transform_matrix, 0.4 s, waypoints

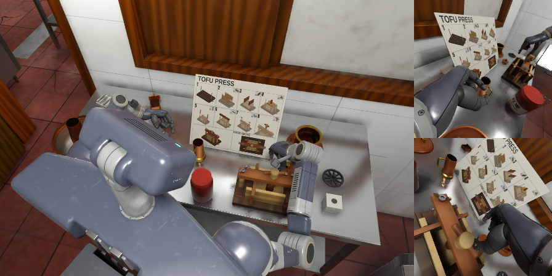R 583 -130 177, 0 0 -100, 58 81 0, 32, tips 19 17 124, 15 85 126, 6 43 74, -10 41 65, -21 39 60. L 470 312 201, -23 -73 -65, -96 30 0, 5, tips 15 -32 125, 16 -61 125, 6 -44 74, -10 -40 66, -22 -39 60. Base. Camera -107 -258 1179, 51 34 -79, 53 -85 -2
right matrix: -0.812 0.584 0.001 0.583 0.584 0.812 -0.002 -0.130 -0.002 -0.002 -1.000 0.177; gripper: 0.032; thumb: 0.019 0.017 0.124; index: 0.015 0.085 0.126; middle: 0.006 0.043 0.074; ring: -0.010 0.041 0.065; little: -0.021 0.039 0.060
left matrix: -0.188 -0.955 -0.227 0.470 -0.619 0.295 -0.728 0.312 0.763 0.004 -0.647 0.201; gripper: 0.005; thumb: 0.015 -0.032 0.125; index: 0.016 -0.061 0.125; middle: 0.006 -0.044 0.074; ring: -0.010 -0.040 0.066; little: -0.022 -0.039 0.060
base: 0.000 0.000 0.000

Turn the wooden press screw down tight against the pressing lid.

right matrix: -0.816 0.578 -0.003 0.534 0.578 0.816 -0.005 -0.126 0.000 -0.006 -1.000 0.174; gripper: 0.042; thumb: 0.012 0.006 0.124; middle: 0.006 0.043 0.073
left matrix: -0.188 -0.956 -0.225 0.470 -0.621 0.293 -0.727 0.311 0.761 0.004 -0.649 0.202; index: 0.015 -0.061 0.125; middle: 0.006 -0.044 0.073; little: -0.021 -0.039 0.060
